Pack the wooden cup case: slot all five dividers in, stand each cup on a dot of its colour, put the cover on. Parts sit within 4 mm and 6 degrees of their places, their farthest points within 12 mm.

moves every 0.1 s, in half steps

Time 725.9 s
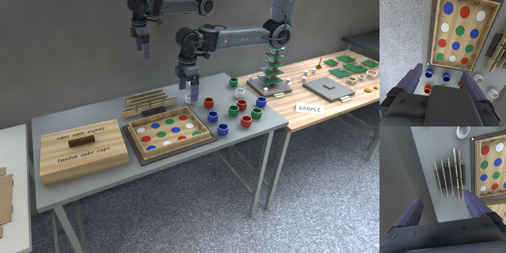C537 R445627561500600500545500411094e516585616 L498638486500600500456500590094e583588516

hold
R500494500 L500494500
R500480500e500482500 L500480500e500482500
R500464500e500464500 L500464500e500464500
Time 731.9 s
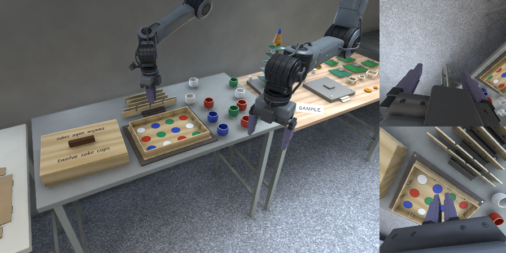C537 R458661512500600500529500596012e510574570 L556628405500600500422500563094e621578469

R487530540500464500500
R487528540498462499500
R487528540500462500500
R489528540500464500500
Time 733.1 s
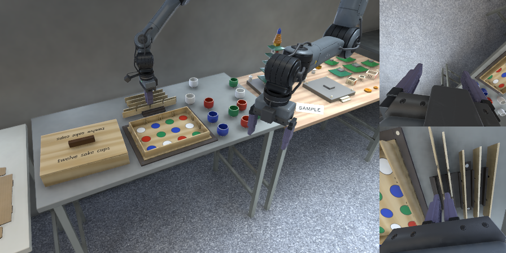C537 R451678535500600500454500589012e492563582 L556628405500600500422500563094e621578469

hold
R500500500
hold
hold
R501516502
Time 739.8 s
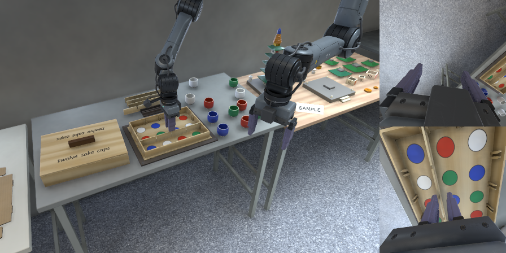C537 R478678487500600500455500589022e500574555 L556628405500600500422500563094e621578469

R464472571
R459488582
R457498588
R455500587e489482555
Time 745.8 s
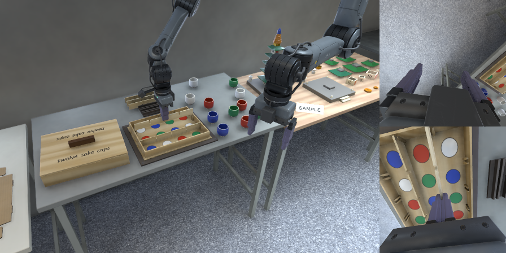C537 R472677499500600500456500590003e498571565 L556628405500600500422500563094e621578469

R500524500
R500528500
R500530500500500500500
R502536501
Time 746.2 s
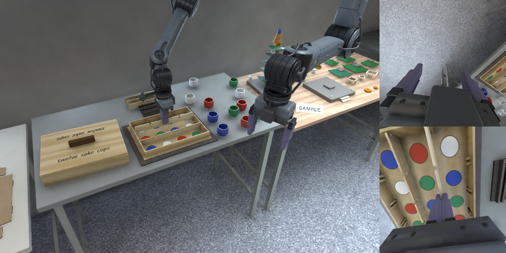C537 R472682499499600500456500590003e497571563 L556628406500600500422500563094e621578469

R502536501
R502526501
hold
hold
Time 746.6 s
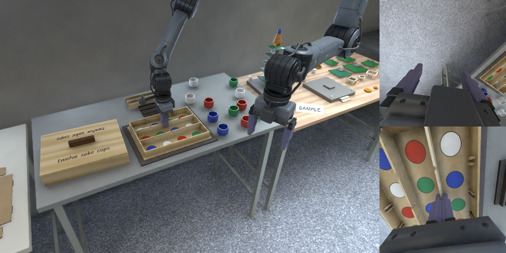C537 R472685499500600500456500590003e497572560 L556628405500600500422500563094e621578469

hold
R502514501
R502516501
R502516501
hold
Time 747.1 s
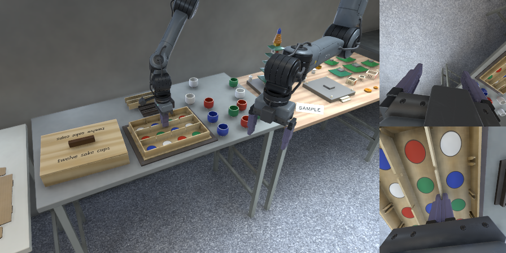C537 R472685499501600500456500590003e496572559 L556628406500600500422500563094e621578469

hold
R504520501
R504522501
hold
hold
R504524501499500502519
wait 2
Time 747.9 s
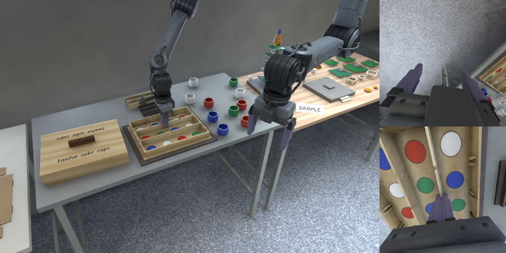C537 R472686499500600501455499589003e496572560 L556628406500600500422500563094e621578469

hold
R504522499
hold
R498486501
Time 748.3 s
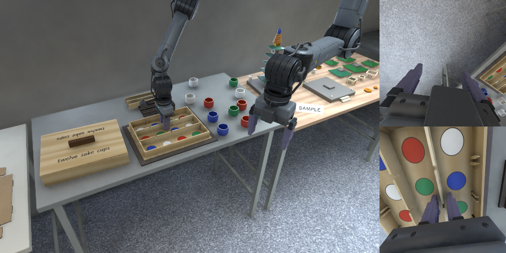C537 R472688499500600500456500590022e497572558 L556628405500600500422500563094e621578469

R501470502
R495454511e506494539
R484442529
R473452553
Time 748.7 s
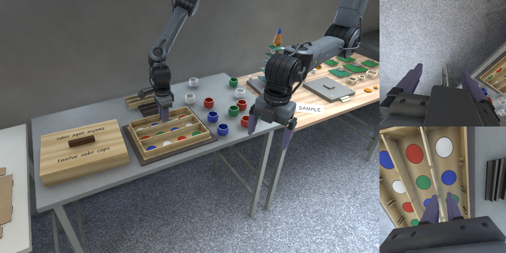C537 R470678503499600500456500590022e497571566 L556628405500600500422500563094e621578469

R460476578
R454492591
R453498595e486476552
R451500592e487476546
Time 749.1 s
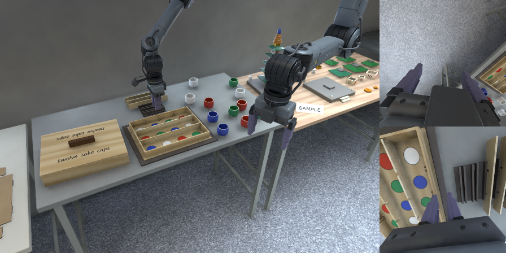C537 R461676523500600500456500590022e494566579 L556628405500600500422500563094e621578469

R453502593e484474543
R451502592e483472539
R453502593e485474533
R459508580
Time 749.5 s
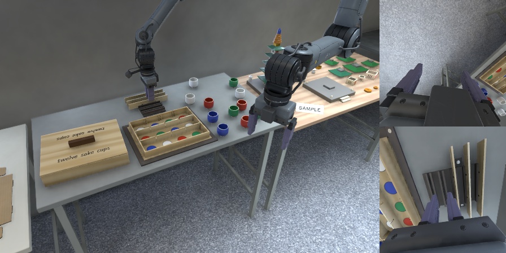C537 R451676543500600500456500590022e491560588 L556628405500600500422500563094e621578469

R471518560
R483518533
R492510512
hold
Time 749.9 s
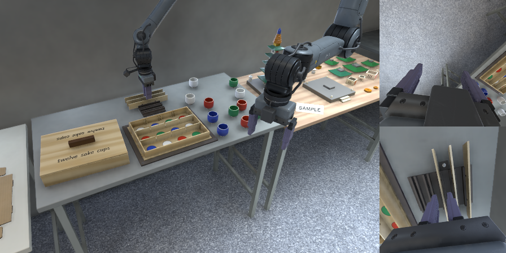C537 R447679550500600500456500590022e489558588 L556628405500600500422500563094e621578469

hold
hold
R502514499
R502528501501500498500
R502534499
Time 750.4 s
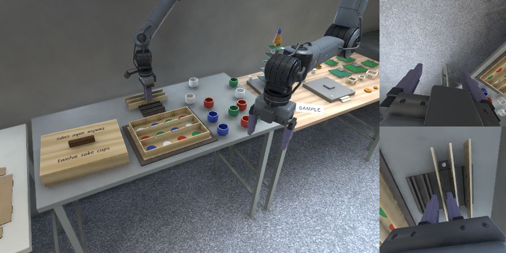C537 R448682550500600500456500590022e489560586 L556628405500600500422500563094e621578469

R499532498
R500520500
hold
hold
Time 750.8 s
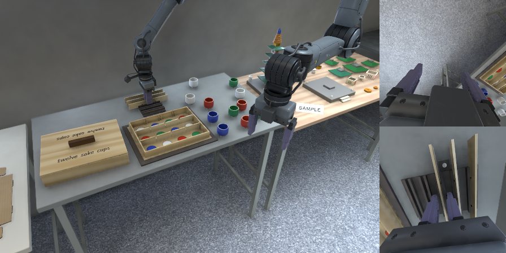C537 R447686550500600500456500590022e488562582 L556628405500600500422500563094e621578469

R500500500500500500478
hold
hold
hold
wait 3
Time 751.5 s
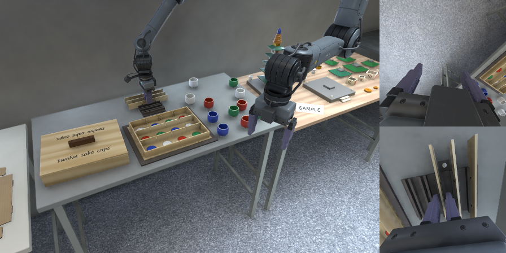C537 R447686550500600500456500590010e488562582 L556628405500600500422500563094e621578469

hold
hold
hold
R500496500
R500478500
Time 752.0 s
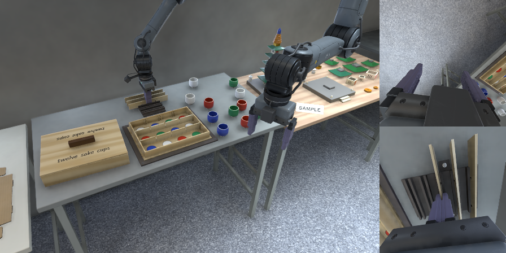C537 R447686550500600500456500590003e488561582 L556628405500600500422500563094e621578469

R500458500500498500500
R500444492500490500500e501478542
R503440480500478500500
R508458465500470500500
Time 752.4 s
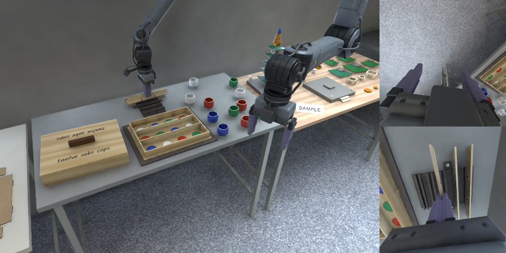C537 R448675548500600500448500586003e488557590 L556628405500600500422500563094e621578469

R509478453500466500500
R511492445500466500500
R511496445501464498500
R513500446501464498500
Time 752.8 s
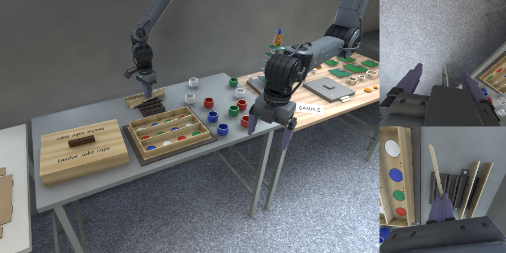C537 R450672537500600501427500569003e484557587 L556628405500600500422500563094e621578469

R511500445498464499500
R513500446498464499500
R511500445500464500500
R511500445500464500500
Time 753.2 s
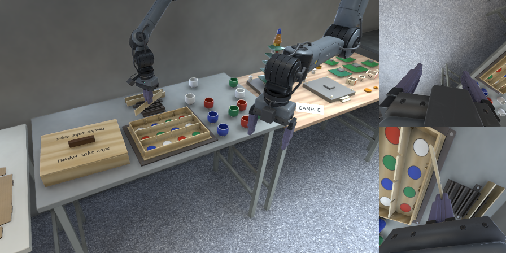C537 R453672524500600500411500546003e481558580 L556628405500600500422500563094e621578469

R511500447500466500500e495512465
R511500447500466500500e498512464
R513500446500464500500
R511500445500464500500
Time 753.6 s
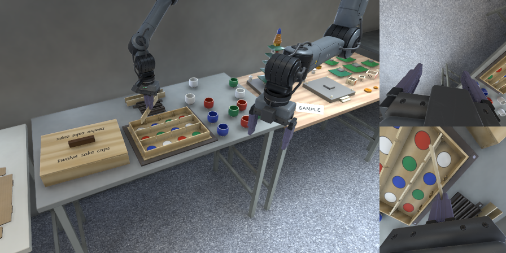C537 R455672513500600500402500521003e480561572 L556628405500600500422500563094e621578469

R511500447500464500500
R511500447500464500500
R511500445500464500500
R511500445500466500500
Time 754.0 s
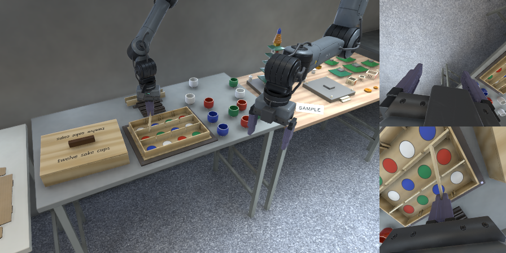C537 R457672500500600500400500493003e478562562 L556628405500600500422500563094e621578469

R513500447500466500500
R513502447500464500500
R511506447500464500500
R509514453500470500500e493496444
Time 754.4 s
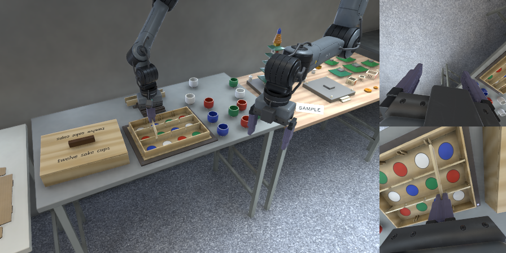C537 R460673489500600500406500466003e476562551 L556628405500600500422500563094e621578469

R508518463500476500500e492492446
R503512480500486500500
hold
hold
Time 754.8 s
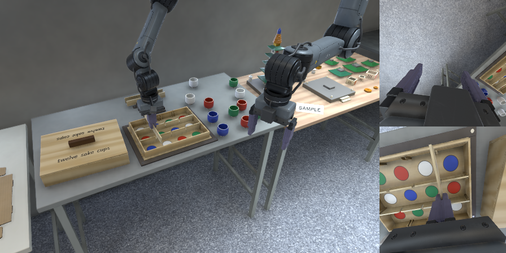C537 R461675484500600500410500456003e476561543 L556628405500600500422500563094e621578469

hold
R500506500
R500512500e498498491
R502518501e498498485
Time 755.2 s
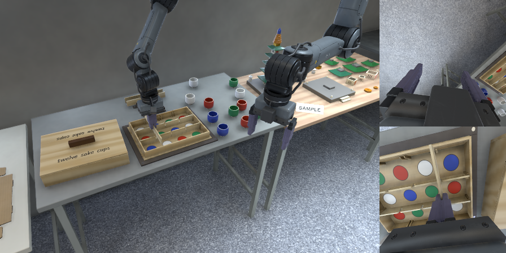C537 R461677484500600500410500456003e476561542 L556628405500600500422500563094e621578469

R500522500e503498480
R500526500e506500472
R500530500e507500469
R501534502e510500465
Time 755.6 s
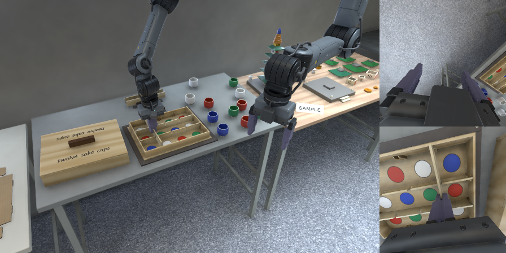C537 R461682484500600500410500456003e476561537 L556628405500600500422500563094e621578469

R501532502e514500464
R501520502e511502476
hold
hold
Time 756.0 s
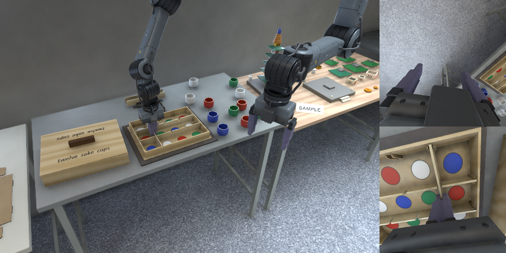C537 R461685484500600500410500456003e478560532 L556628405500600500422500563094e621578469

hold
R501506502500500500519
hold
hold
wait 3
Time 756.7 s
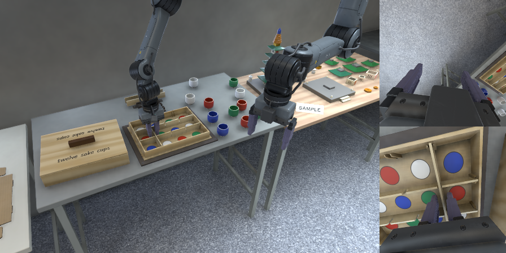C537 R461686484500600500410500456022e478561531 L556628405500600500422500563094e621578469

hold
hold
R500490500
R500470500e472484525
R497458512500508500500e461478543
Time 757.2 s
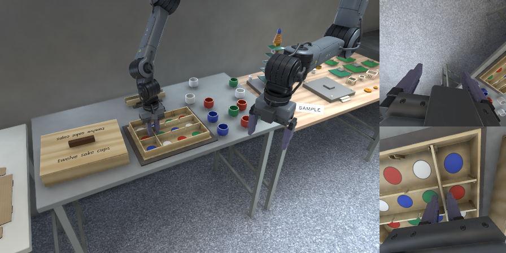C537 R461683484500600500410500456022e475559534 L556628405500600500422500563094e621578469

R491456533500522500500
R488466551500534500500
R485482560500538500500
R485492562500538500500
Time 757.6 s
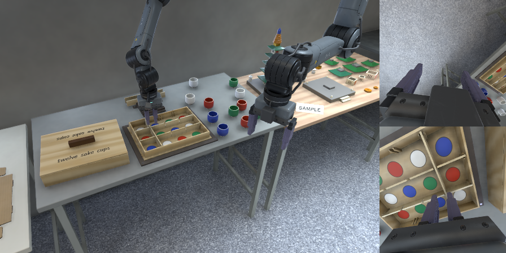C537 R459676493500600500403500477022e469556549 L556628405500600500422500563094e621578469

R484498564500538500500
R482500564500538500500
R485502562500538500500
R485500562500538500500
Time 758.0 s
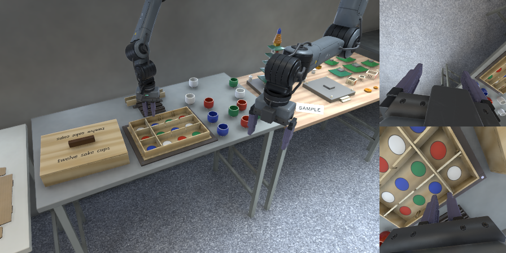C537 R455676507500600500400500506022e469554561 L556628405500600500422500563094e621578469

R484500564500538500500
R484500564498538499500
R485502562498538499500
R484502564500538500500
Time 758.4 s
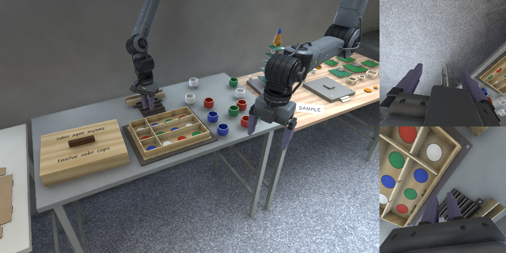C537 R452676522500600500406500535022e469552571 L556628405500600500422500563094e621578469

R485500562500538500500
R484500564500538500500
R484500564500538500500
R487500563500538500500
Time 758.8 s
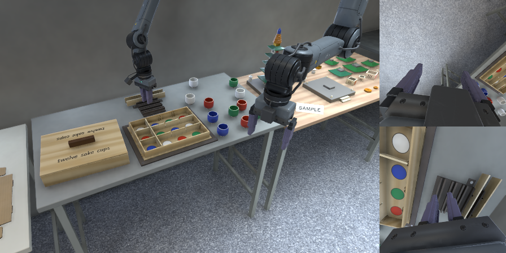C537 R449676536500600500420500561022e470549580 L556628405500600500422500563094e621578469

R487500563500538500500
R484502564500538500500
R484502564500538500500
R486508558500536500500
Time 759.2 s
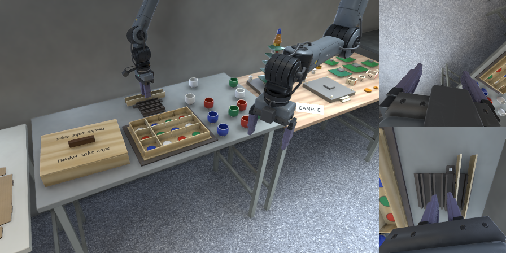C537 R445676550500600500441500581022e471546587 L556628405500600500422500563094e621578469

R488518551500530500500
R493518533500520500500
R498510516
R499502504500502500500
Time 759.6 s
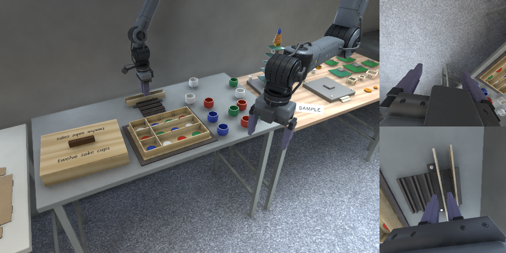C537 R444679557500600500455500589022e473547588 L556628405500600500422500563094e621578469

R500500500
hold
R501508498
R499520498
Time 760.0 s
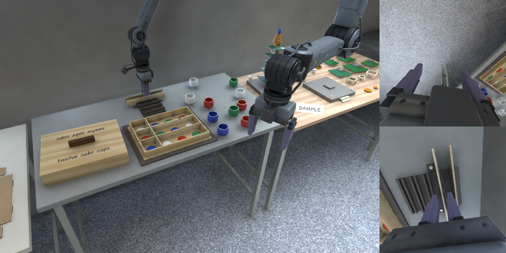C537 R444680558500600500455500589022e473547587 L556628405500600500422500563094e621578469

R501530498
R500534500
R501526498
R500512500
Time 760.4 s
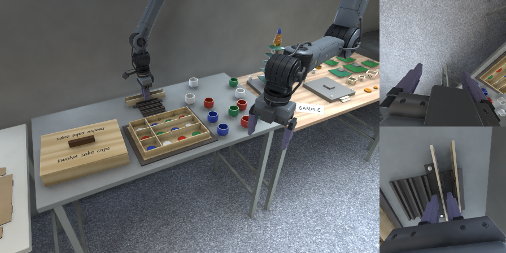C537 R444686557500600500455500589022e475553582 L556628405500600500422500563094e621578469

hold
hold
hold
R500500500500502500478
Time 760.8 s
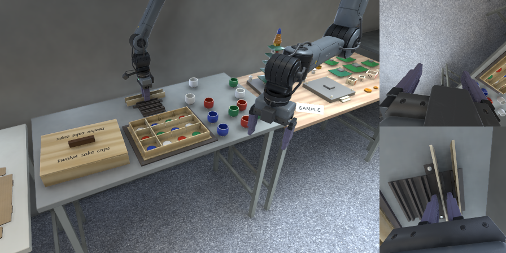C537 R444686557500600500455500589022e475553581 L556628405500600500422500563094e621578469

R500500500
hold
hold
hold
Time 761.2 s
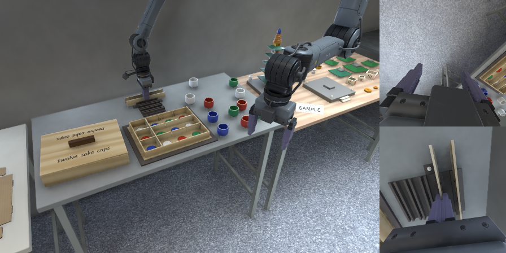C537 R444686557500600500456500590003e475553581 L556628405500600500422500563094e621578469

hold
R500488500
R500468500
R502450494500494500500e489466540
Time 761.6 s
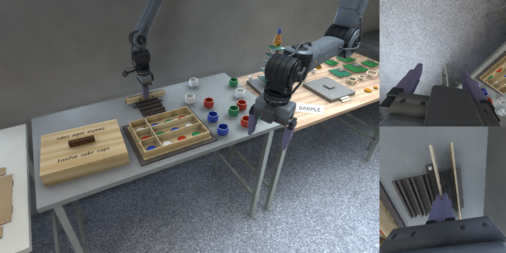C537 R444682557500600500455500590003e474550584 L556628405500600500422500563094e621578469

R506438485500484500500
R514446473500474500500
R520468458500468500500
R527488447500464500500
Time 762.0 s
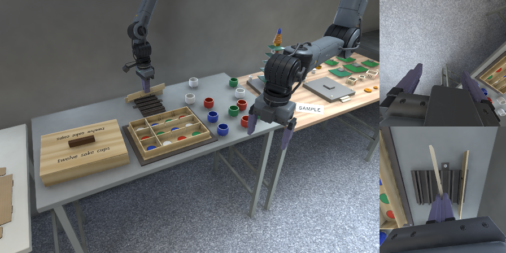C537 R447672550499600500438500578003e471543590 L556628405500600500422500563094e621578469

R530496444501464498500
R528498445501464498500
R527500447500464500500
R527500447500464500500
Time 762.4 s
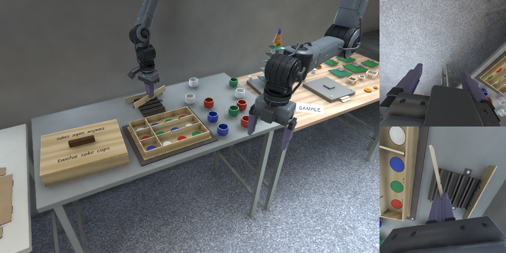C537 R453672538500600500419500558003e470545586 L556628405500600500422500563094e621578469

R528500445500464500500
R528500445500464500500
R527500447500464500500
R527500447500464500500
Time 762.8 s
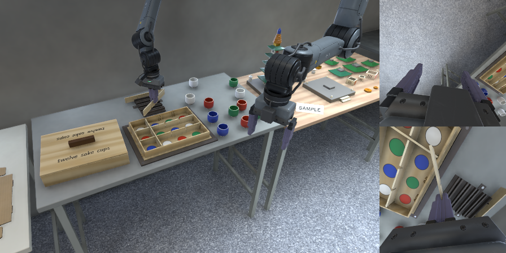C537 R459672526500600500406500533003e469548580 L556628405500600500422500563094e621578469

R527500447500464500500
R528500445500464500500
R528500445500466500500
R528500445500466500500
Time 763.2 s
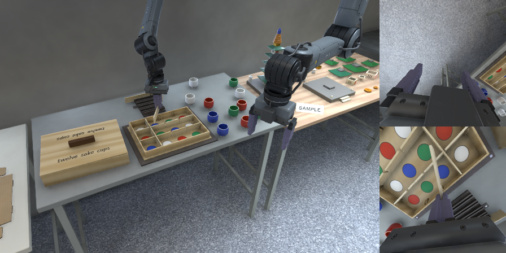C537 R465672514500600500400500507003e469552572 L556628405500600500422500563094e621578469

R527500447500464500500
R527500447500464500500
R527500447500464500500
R527502447500464500500
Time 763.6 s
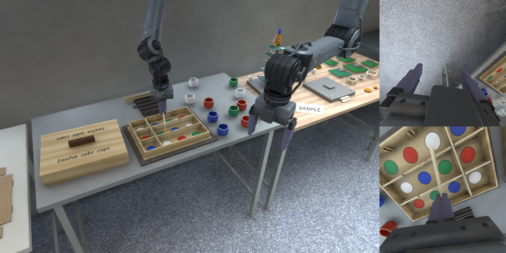C537 R471672502500600500402500479003e469554563 L556628405500600500422500563094e621578469

R527504447500464500500
R526510451500468500500e512518456
R520518458500472500500e516518457
R514518471500480500500
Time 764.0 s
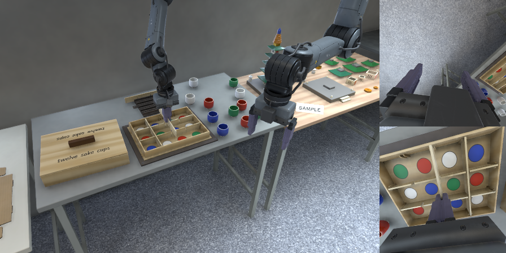C537 R476675492500600500410500457003e472558553 L556628405500600500422500563094e621578469

hold
hold
hold
R502500501
hold
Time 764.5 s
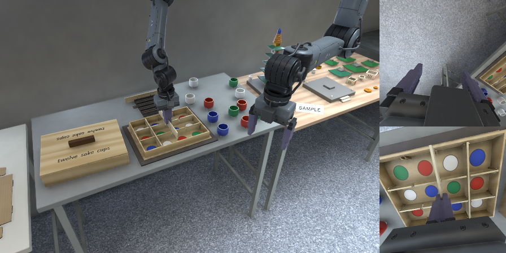C537 R476675491500600500411499455003e472558552 L556628405500600500422500563094e621578469

R502502501
R502502501
hold
hold
R500504500500502500500
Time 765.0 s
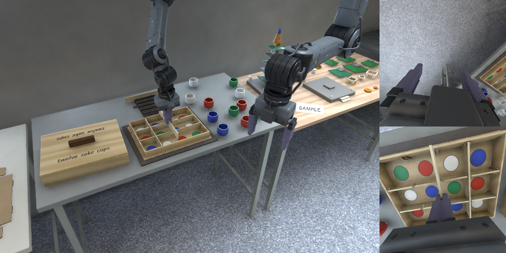C537 R477675491500600500411499455003e472559551 L556628405500600500422500563094e621578469

R499508498
R499516498
R498524499
R500528500
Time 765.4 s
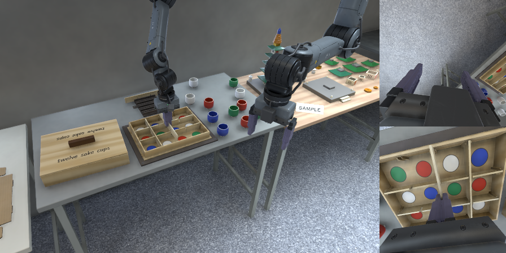C537 R476679491500600500410500456003e474560549 L556628405500600500422500563094e621578469

R502528501
R500532500
R500532500
R500520500
